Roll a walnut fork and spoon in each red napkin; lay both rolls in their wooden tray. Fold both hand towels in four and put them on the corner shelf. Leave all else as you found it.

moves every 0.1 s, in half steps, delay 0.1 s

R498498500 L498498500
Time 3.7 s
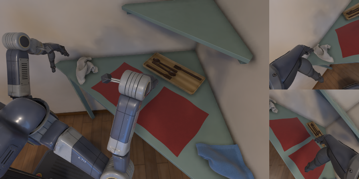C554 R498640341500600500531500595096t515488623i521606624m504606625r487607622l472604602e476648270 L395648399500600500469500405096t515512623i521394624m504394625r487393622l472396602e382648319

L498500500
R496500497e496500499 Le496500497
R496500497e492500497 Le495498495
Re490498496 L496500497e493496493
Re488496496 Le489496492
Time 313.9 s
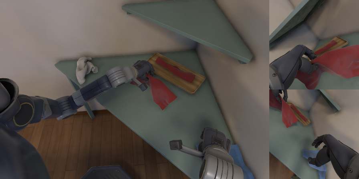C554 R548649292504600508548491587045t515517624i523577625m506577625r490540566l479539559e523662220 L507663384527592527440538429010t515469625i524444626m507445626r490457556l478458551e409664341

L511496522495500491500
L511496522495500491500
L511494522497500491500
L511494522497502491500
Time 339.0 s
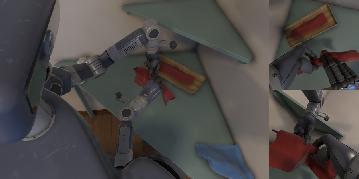C554 R517666375551552568543416533008t515534624i524559626m506556624r490543556l478541551e475671253 L511664384475576441458436436011t514469625i524443625m507443626r490458558l478458552e444640379

Lt501503500i500491501m499491500r500501503
Rm500497499 Lt501504499i500495500m499495500r500500502l500500504
Lt501502500r500500502l500500502
Lm500501500r500500502
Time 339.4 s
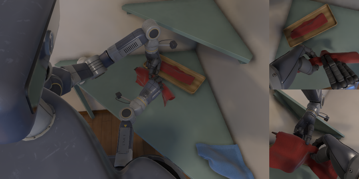C554 R517666375551552568543416533007t515535624i523558625m506556624r490543556l478541551e475671253 L511664384475576441458436436023t515472624i523434625m506434625r490459564l479461559e444640379

Lt500499500i500501500r500500502
Lt500498500i501500500m501500500r500501501
Lt500493499i500502500m500501500r500501500l500500499
Lt501492498i500503499m500502499r500500497l501500497
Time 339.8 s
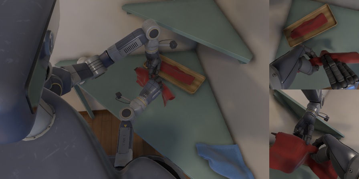C554 R517666375551552568543416533007t515535624i523558625m506556624r490543556l478541551e475671253 L511664384475576441458436436023t515472624i524434625m506435625r490460566l478461559e444640379

hold
Lt500497500i500501500r500500497
Lt500499500m500501500r500500497l500499498
Lr500499498
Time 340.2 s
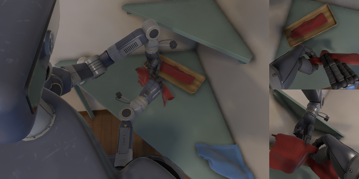C554 R518666375551552568543416533007t515535624i523558625m506555624r490543556l478541551e475671253 L511664384475576441458436436017t515468623i524437625m506436625r490460563l479461557e444640379

hold
Lt500499500
Lr500500501l500500501
Lt501500500r500500502l500500502
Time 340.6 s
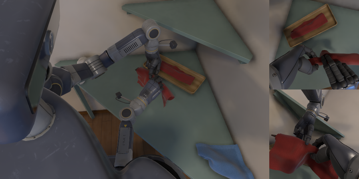C554 R517666375551552568543416533007t515535624i523558625m506555624r490543556l478541551e475671253 L511664384475576441458436436018t515469624i524436625m506436625r490459561l479460555e444640379

hold
Lr500500502
Lt500499500l501500501
hold
Lr500501501
Li500499500
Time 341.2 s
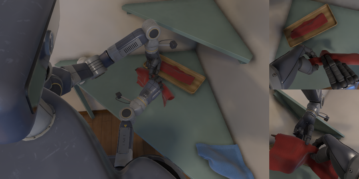C554 R517666375551552568543416533007t515535624i523558625m506555624r490543556l478541551e475671253 L511664384475576441458436436019t515470624i524435625m506436625r490460565l479461558e444640379

Ll500501501
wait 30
Lt501500500m500499500
Lt500503500i500497500m500496500r500500501
Lt500509500i500492500m500491500l500500501
Lt500513500i500488500m500488500
hold
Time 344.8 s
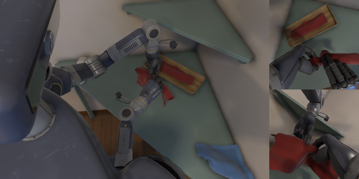C554 R517666375551552568543416533006t515535624i523557625m506555624r490543556l478541551e475671253 L511664384475576441458436436026t515473624i524432625m506432625r490460565l479461559e444640379

hold
hold
hold
hold
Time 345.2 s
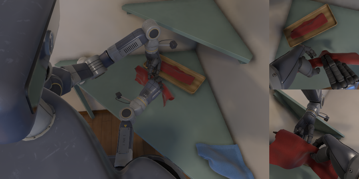C554 R517666375551552568543416533005t515536624i523556625m506555624r490543556l478541551e475671253 L511664384475576441458436436045t515483624i524423625m506423625r490460566l479461559e444640379

hold
hold
hold
hold
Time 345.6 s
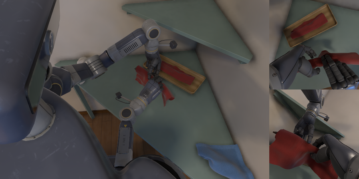C554 R517666375551552568543416533005t515536624i523556625m506555624r490543556l478541551e475671253 L511664384475576441458436436046t515483624i524423625m506423625r490460566l479461559e444640379

hold
hold
hold
hold
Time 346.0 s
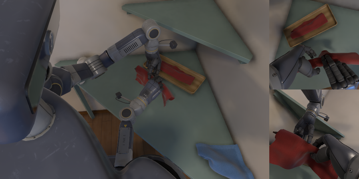C554 R517666375551552568543416533005t515536624i523556625m506555624r490543556l478541551e475671253 L511664384475576441458436436046t515483624i524423625m506423625r490460566l479461559e444640379

hold
L504490503505500497500
L507480509507500493500e494484511
L508478513509500491500e489480517
L508480513509500491500e492482515
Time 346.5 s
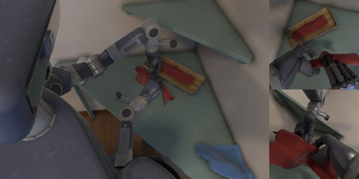C554 R517666375551552568543416533005t515536624i523556625m506555624r490543556l478541551e476671253 L511662385476579443456439434046t515483624i524423625m506423625r490460566l479461559e443639381

L506482513509500493500
L508484513511500492500t500495500i500504500m500503500
L508486513518504491500t500487500i500512500m500511500
L506486513524508490500m500511500
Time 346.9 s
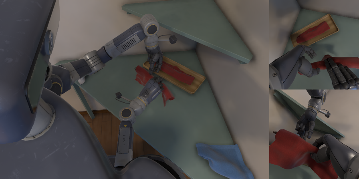C554 R517666375551552568543416533005t515536624i523556625m506555624r490543556l478541551e476671253 L513658389481584449453447430044t515483624i524423625m506423625r490460566l479461559e442636383

L504486515528510488500t500499500i499500500m500500501
L504488515528512488500t501494499i499502500m500502500r500500499l500500499
L506488515528512488500t501500500i500501500r500500501l500499500
L507490517530510489500t501493499i500506500m500506499r500500499l500500499
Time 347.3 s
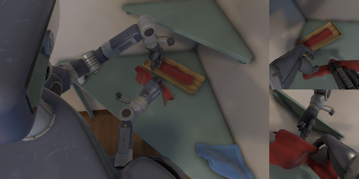C554 R517666375551552568543416533005t515536624i523556625m506555624r490543556l478541551e476671253 L515656394486594468443466425029t515474624i523430625m506430626r490460566l479461559e439636384

L510494516530510489500t501490497i500506498m500506498r500500497l501499498
L510496516528510488500t500497500i500505500m500504500r500500501l500500501
L514500516522508487500t499500501i500504500m500503501r500500501e482506501
L520506515516506486500t499502502i500501501m500502501
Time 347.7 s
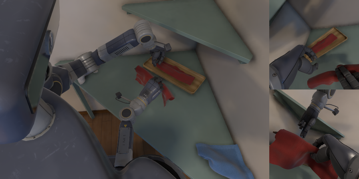C554 R517666375551552568543416533005t515536624i523556625m506555624r490543556l478541551e476671253 L517655399493599490435488425013t516465622i523438624m506437624r490460564l479461558e435638383

L524512516514506486500t499499501i500503500m500504500
L526516514516504486500t500499500i500501500m500501500
L528520517516504486500t500494498i500504499m500503499r500500499l501500498
L530524515514504486500t500498499i501500500m500501500r499500500l501500500
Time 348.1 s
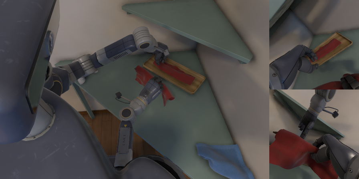C554 R517666375551552568543416533005t515536624i523556625m506555624r490543556l478541551e475671253 L523657403503600503432504427011t515467624i523440625m506440625r490460566l478461560e432641382

L528526515515504484500t500493498i500502499m500503499r500500499l501500499
L526526512514504486500t500501501i500501501m500502501r500500501l500500501
L526526512509504491500t500499502i500503501m500503501
L526526512t500501500i499500500m500501500
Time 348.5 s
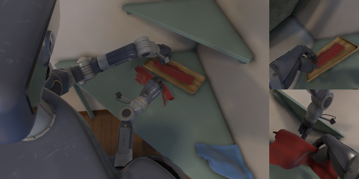C554 R517666375551552568543416533005t515536624i523556625m506555624r490543556l478541551e475671253 L529662407512599512431517430005t515462623i524442625m506442625r490460565l479461559e430646379

L524528512t500499501i500502500m500501500
L525530510500502500500
L525530508500504500500e514494500
L525532508e514494500
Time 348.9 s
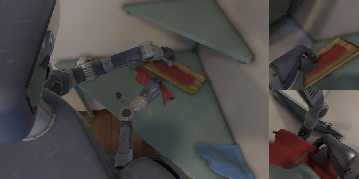C554 R517666375551552568543416533005t515536624i523556625m506555624r490543556l478541551e475671253 L535670410515598514430520432004t515462625i524444626m506444625r490460566l479461560e433646378

L525536508500502498500
L521536505
L512520502
L504504501502500500500
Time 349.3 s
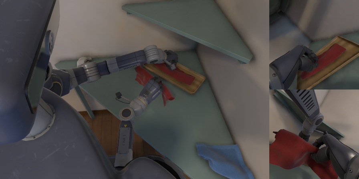C554 R517666375551552568543416533005t515536624i523556625m506555624r490543556l478541551e476671253 L541678413515598514428520433003t515462625i524444626m506444625r490460566l479461560e437646377

L500498498
hold
hold
hold
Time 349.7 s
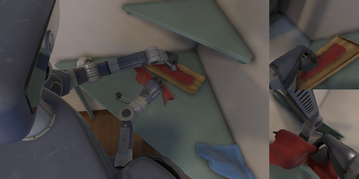C554 R517666375551552568543416533005t515536624i523556625m506555624r490543556l478541551e476671253 L541679413515598514428521433003t515462625i524444626m506444625r490460566l479461560e437646377

L514508498498500502500
L529520498495500505500
L533524499493500507500
L529520498493500507500
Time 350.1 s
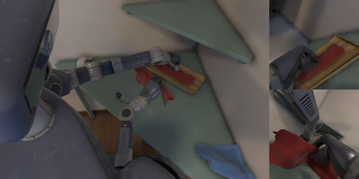C554 R517666375551552568543416533005t515536624i523556625m506555624r490543556l478541551e476671253 L545682413512599512428517433003t515462625i524444626m506444625r490460566l479461560e441645377

L520516499495500505500
L514514498495500505500
L510512498
L507510495
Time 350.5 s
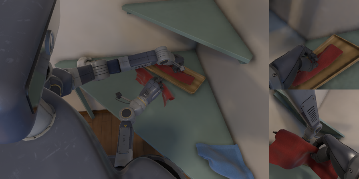C554 R517666375551552568543416533005t515536624i523556625m506555624r490543556l478541551e476671253 L549686413508599507427511432003t515462625i524444626m506444625r490460566l479461560e448642376

L503508496500500500500
L503508496
L503506496
L501504496
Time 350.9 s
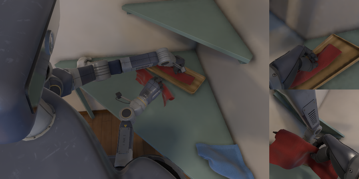C554 R517666375551552568543416533005t515536624i523556625m506555624r490543556l478541551e476671253 L550688412508599507427510432003t515462625i524444626m506444625r490460566l479461560e449641376

L500500498
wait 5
L498498498
hold
L498498498
hold
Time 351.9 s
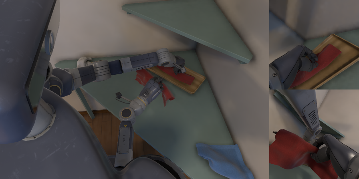C554 R517666375551552568543416533005t515536624i523556625m506555624r490543556l478541551e476671253 L551688412508599507427510432003t515462625i524444626m506444625r490460566l479461560e450642375

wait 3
L498500498
hold
hold
L500500498
hold
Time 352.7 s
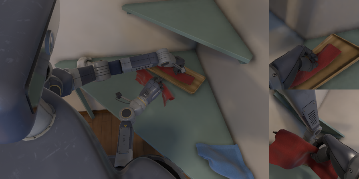C554 R517666375551552568543416533005t515536624i523556625m506555624r490543556l478541551e476671253 L550688412508599507427510432003t515462625i524444626m506444625r490460566l479461560e449642375

hold
hold
L498500498
hold
L500502500
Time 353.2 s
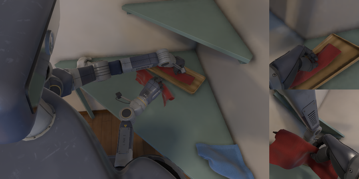C554 R517666375551552568543416533005t515536624i523556625m506555624r490543556l478541551e476671253 L551689412508599507427510432003t515462625i524444626m506444625r490460566l479461560e450642375

hold
hold
hold
L498500498
L498502498
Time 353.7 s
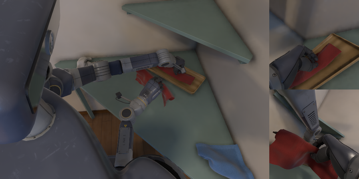C554 R517666375551552568543416533005t515536624i523556625m506555624r490543556l478541551e476671253 L551689413508599507427510432003t515462625i524444626m506444625r490460566l479461560e450642375

L500504498
hold
L502500502
L505500505
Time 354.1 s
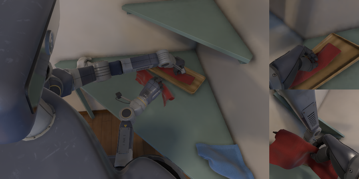C554 R517666375551552568543416533005t515536624i523556625m506555624r490543556l478541551e476671253 L551690413508599507427510432003t515462625i524444626m506444625r490460566l479461560e450642375

L507500507t500500499
L507500507
L509498507
L509498509
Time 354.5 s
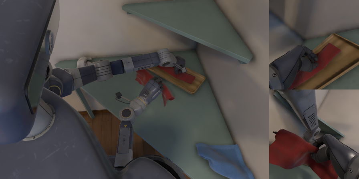C554 R517666375551552568543416533005t515536624i523556625m506555624r490543556l478541551e476671253 L552690414508599507427510432003t515462624i524444626m506444625r490460566l479461560e452641375

L509500509
L509500507
L507500507
Ri500497499 L507500507
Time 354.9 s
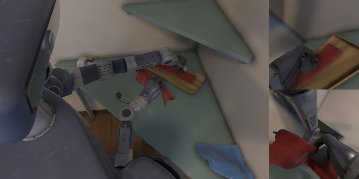C554 R517666375551552568543416533005t515536624i523556625m506555624r490543556l478541551e476671253 L554690417508599507427510432003t515462624i524445626m506444625r490460566l479461560e455639375

L505500505t500500501
hold
L500500500
hold
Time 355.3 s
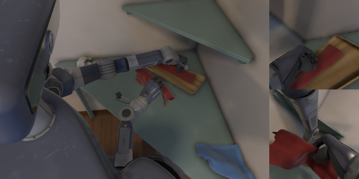C554 R517666375551552568543416533005t515536624i524556625m506555624r490543556l478541551e476671253 L556690418508599507427510432003t515463624i524445626m506444625r490460566l479461560e457638374

hold
hold
Lt500500499
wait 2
Lt500499500
L498498498
L498490498
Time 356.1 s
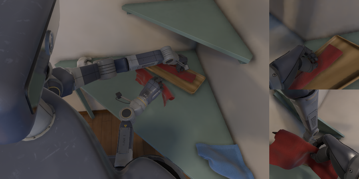C554 R517666375551552568543416533005t515536624i524556625m506555624r490543556l478541551e476671253 L556690418508599507427510432003t515463624i524445626m506444625r490460566l479461560e457637374

L498482498
L500480498
L498484500
L492490501t500501500
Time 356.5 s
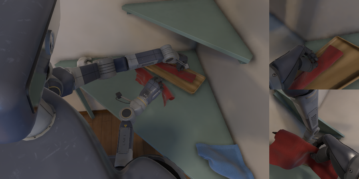C554 R517666375551552568543416533005t515536624i524556625m506555624r490543556l478541551e476671253 L555688418508599507427510432003t515462624i524445626m506444625r490460566l479461560e456637375

L483496505
L472500510
L463500514
L457498518
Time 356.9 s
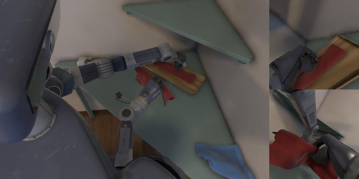C554 R517666375551552568543416533005t515536624i524556625m506555624r490543556l478541551e476671253 L553687419508599507427511432003t515462624i524445626m506444625r490460566l479461560e453638376

L454498519e462508512
L457500518
L461498516
L468498511
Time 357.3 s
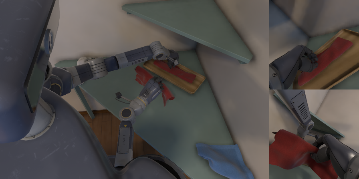C554 R517666375551552568543416533005t515536624i524556625m506555624r490543556l478541551e476671253 L544687424508599507427511432003t515463624i524445626m506444625r490460566l479461560e444641378

L476500508
L485502504
L491502503
L494506501
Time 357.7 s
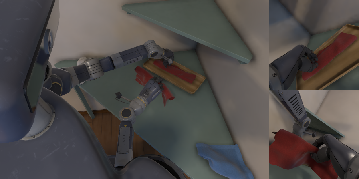C554 R517666375551552568543416533005t515536624i524556625m506555624r490543556l478541551e476671253 L537687427508599507427511432003t515463624i524445626m506444625r490460566l479461560e440643379

L494510499
L496512499
L498512500
hold
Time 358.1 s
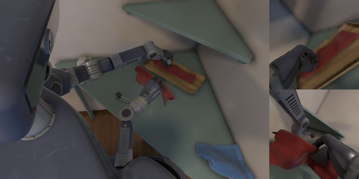C554 R517666375551552568543416533005t515536624i524556625m506555624r490543556l478541551e476671253 L536689427508599507427510432003t515463624i524445626m506444625r490460566l479461560e439644378

L502502500
L506500503
L507500505
L507500507
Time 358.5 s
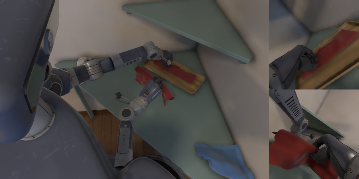C554 R517666375551552568543416533005t515536624i524556625m506555624r490543556l478541551e476671253 L537690428508599507427510432003t515462624i524445625m506444625r490460566l479461560e440643378

L507500507i500499500
L509500507
L509500509
L509500509
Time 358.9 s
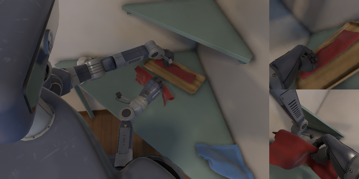C554 R517666375551552568543416533005t515536624i524556625m506555624r490543556l478541551e476671253 L538690429508599507427510432003t515463624i523445625m506445625r490460566l479461560e442642378

L509500507t500499500
L509500507
L507500507i501498500
L505500505m501499501
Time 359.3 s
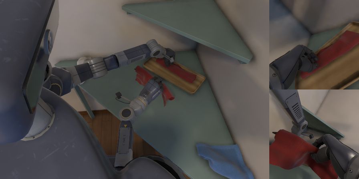C554 R517666375551552568543416533005t515536624i524556625m506555624r490543556l478541551e476671253 L540690432508599507427510432003t515462624i523445625m506445625r490460566l479461560e445640379

L504500503
Li500499501
Lm500498501
Lt501499500i500501500
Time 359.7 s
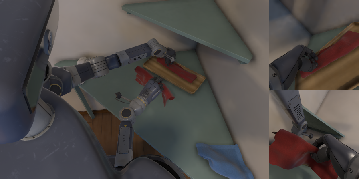C554 R517666375551552568543416533005t515536624i524556625m506555624r490543556l478541551e476671253 L541690433508599507427510432003t515462624i524443625m507445625r490460566l479461560e447639379

Li500501500
L500498498
L498488498
L499478496i499500500
L497472495
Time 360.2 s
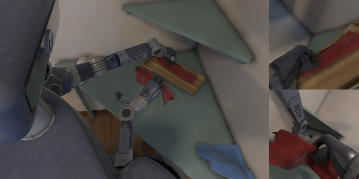C554 R517666375551552568543416533005t515536624i524556625m506555624r490543556l478541551e476671253 L541689433508599507427510432003t515462625i524444626m507443626r490460566l479461560e447639379

L495470493t500501500m500501500
L489470492505500497500m500501499e478502509
L481470493507500493500e464510509
L469472491507500493500
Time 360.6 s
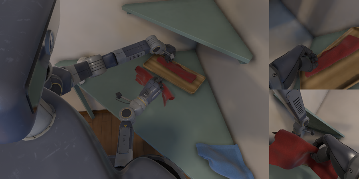C554 R517666375551552568543416533005t515536624i524556625m506555624r490543556l478541551e476671253 L540683432510599509427513433003t515462624i523444626m507444625r490460566l479461560e444639380

L459470492507500493500
L453470491507500493500
L449470490507500493500
L449470492507500493500
